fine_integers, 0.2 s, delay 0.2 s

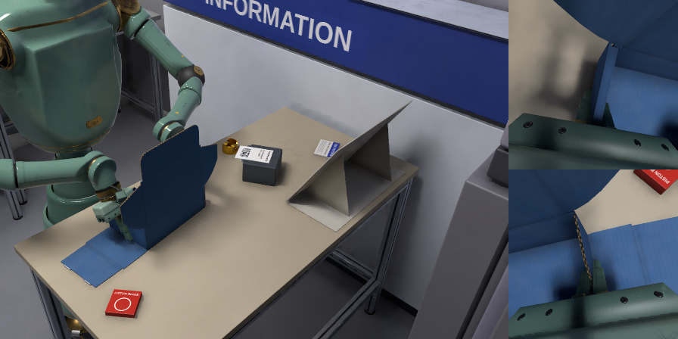R 492 -189 22, 44 -1 -90, -1 -100 0, 2. L 495 47 21, 31 -1 -95, -2 -100 0, 10. Base. Camera 1316 -808 961, -46 67 -58, 81 58 3
49196,-18851,2203,30574,-192,7059,230,49486,4711,2078,30970,-307,4852,951,0,0,0

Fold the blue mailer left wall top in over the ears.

49325,-18861,2162,30579,-190,7058,2730,49489,4948,981,30902,-411,4855,835,-1,-4,-3
